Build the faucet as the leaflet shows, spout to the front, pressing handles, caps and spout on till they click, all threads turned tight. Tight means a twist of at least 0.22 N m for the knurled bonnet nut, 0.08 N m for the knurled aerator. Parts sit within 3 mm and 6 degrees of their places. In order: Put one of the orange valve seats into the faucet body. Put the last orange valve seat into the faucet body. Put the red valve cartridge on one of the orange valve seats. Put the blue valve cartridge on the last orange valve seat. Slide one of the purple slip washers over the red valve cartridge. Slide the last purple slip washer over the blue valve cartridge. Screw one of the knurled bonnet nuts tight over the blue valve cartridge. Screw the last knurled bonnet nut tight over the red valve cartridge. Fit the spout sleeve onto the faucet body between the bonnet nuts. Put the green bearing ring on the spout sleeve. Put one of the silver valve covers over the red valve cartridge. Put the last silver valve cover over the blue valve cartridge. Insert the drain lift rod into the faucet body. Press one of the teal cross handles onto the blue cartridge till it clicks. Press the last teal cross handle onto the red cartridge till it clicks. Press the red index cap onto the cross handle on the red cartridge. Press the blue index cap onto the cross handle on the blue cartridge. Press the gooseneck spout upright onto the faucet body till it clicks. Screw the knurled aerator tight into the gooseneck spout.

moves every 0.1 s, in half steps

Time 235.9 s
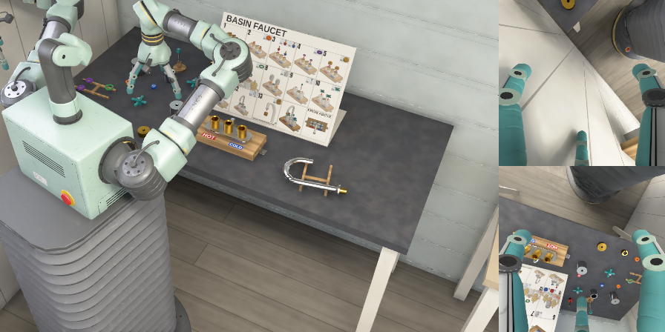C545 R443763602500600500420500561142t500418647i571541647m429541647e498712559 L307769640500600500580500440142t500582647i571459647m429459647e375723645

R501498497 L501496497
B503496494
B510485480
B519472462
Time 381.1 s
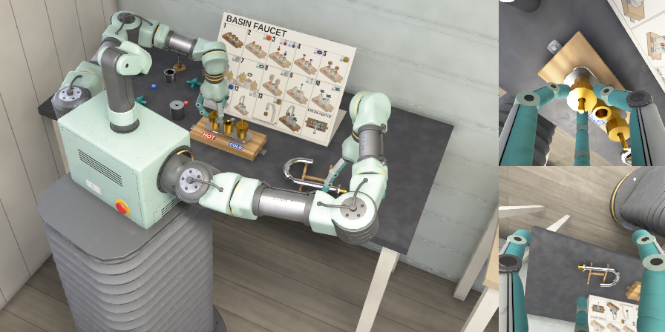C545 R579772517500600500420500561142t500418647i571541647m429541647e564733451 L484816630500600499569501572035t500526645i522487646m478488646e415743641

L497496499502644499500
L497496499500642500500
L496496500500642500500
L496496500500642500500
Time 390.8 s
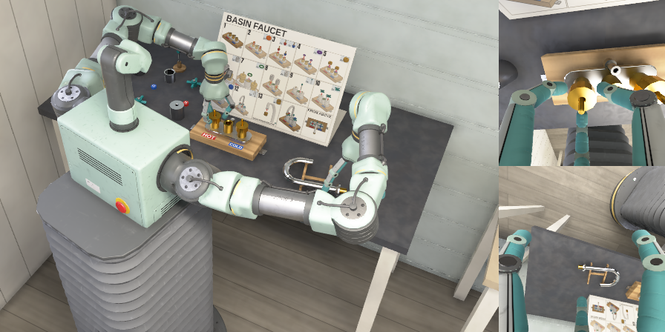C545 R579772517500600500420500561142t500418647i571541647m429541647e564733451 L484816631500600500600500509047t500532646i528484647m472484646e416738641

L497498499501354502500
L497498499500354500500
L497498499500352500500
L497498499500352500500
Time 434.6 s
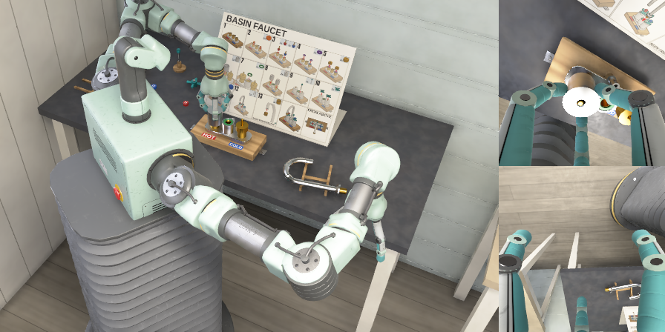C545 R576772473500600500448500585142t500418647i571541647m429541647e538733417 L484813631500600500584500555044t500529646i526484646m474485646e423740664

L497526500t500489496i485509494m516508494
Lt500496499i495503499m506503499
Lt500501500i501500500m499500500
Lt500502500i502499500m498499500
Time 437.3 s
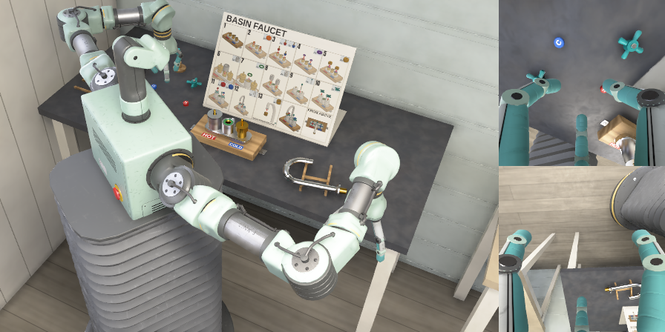C545 R576772473500600500448500585142t500418647i571541647m429541647e538733417 L436810682500600500576500565066t500541646i535479646m465479646e373748653

L392504616502492501500
L392506616502492501500
L393504614502492501500
L394504610502494501500
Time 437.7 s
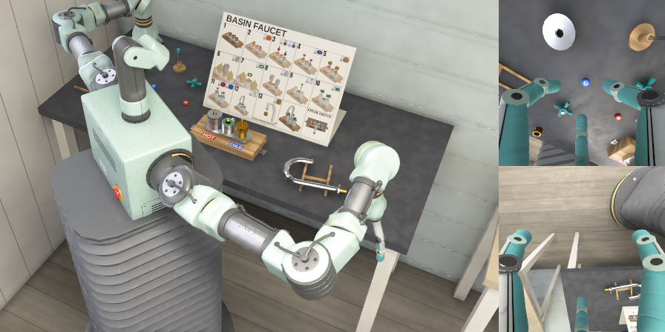C545 R576772473500600500448500585142t500418647i571541647m429541647e538733417 L418811703500600500573500568066t500541646i535479646m465479646e370749651

L410502592502494501500
L433502570
L462500539503498500500
L482498516
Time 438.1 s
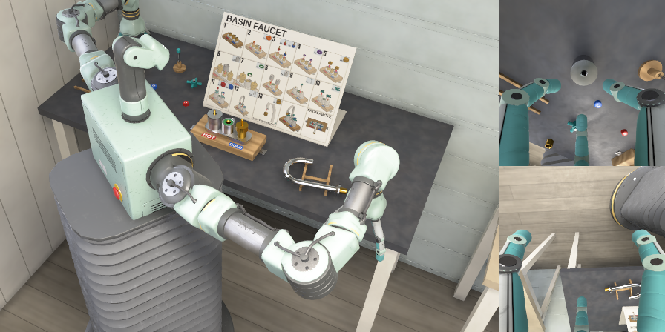C545 R576772473500600500448500585142t500418647i571541647m429541647e538733417 L407812714500600500572500570066t500541646i535479646m465479646e372749653

hold
hold
hold
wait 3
L502496497
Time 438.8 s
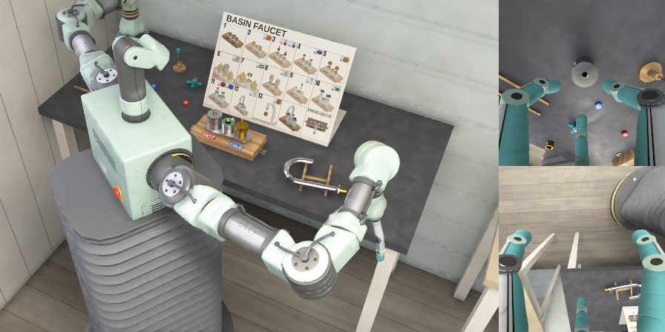C545 R576772473500600500448500585142t500418647i571541647m429541647e538733417 L407812714500600500572499570066t500541646i535479646m465479646e372749652

hold
hold
hold
hold
L498512509
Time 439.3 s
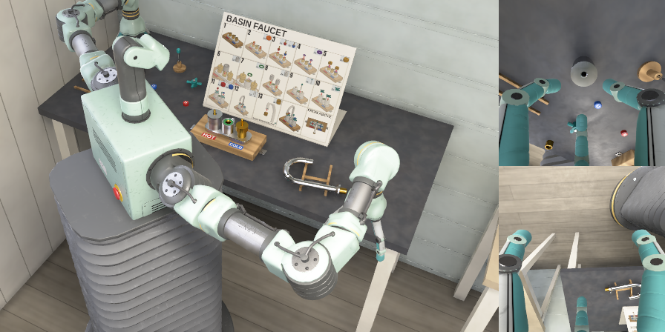C545 R576772473500600500448500585142t500418647i571541647m429541647e538733417 L407812714500600500572499570066t500541646i535479646m465479646e372749653

L500526520499500502500
L499544524
L500552520t500496500i497502500m503502500
L499554512t500497500
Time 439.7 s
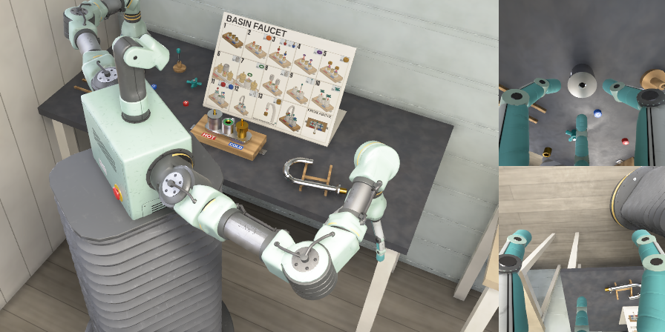C545 R576772473500600500448500585142t500418647i571541647m429541647e538733417 L407819718499600499572501570065t500540646i535480646m465480646e378748655

L498550503t500492499i490506498m510506498
L497538498t500499500i498501500m502501500
L498526496t500492499i491505498m509505498
L500514497t500502501i503498501m497498501
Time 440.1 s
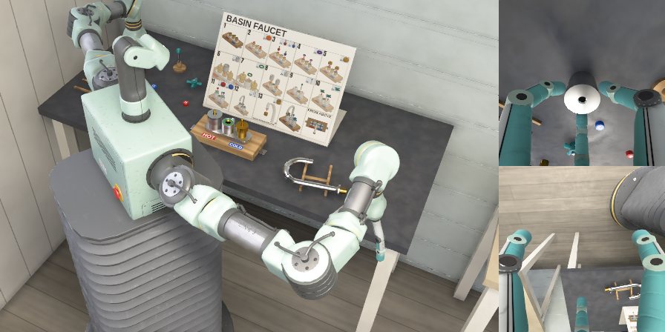C545 R576772473500600500448500585142t500418647i571541647m429541647e538733417 L407827718499600500572501570051t500535646i529483646m471483646e380749656

hold
Li505497501m494497501
Lt500496500i497502501m503502501
Li496502500m504502500
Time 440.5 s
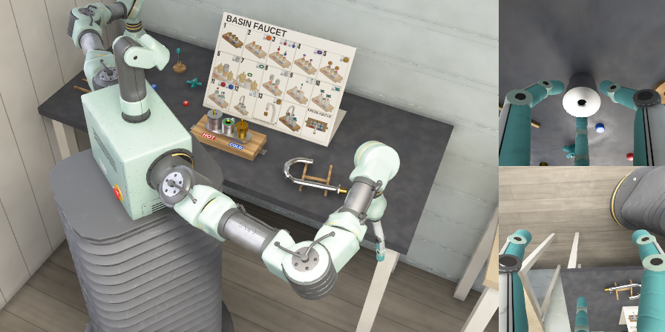C545 R576772473500600500448500585142t500418647i571541647m429541647e538733417 L407828719500600500572500570056t500536647i531482646m469482647e380750656

Lt500495500m504503500
Lt500495500i495503500m505503500
Lt500498500
Lt500497499i497502499m503502499
Lt500491497i489506496m511506496
Lt500484494i482510492m519511491
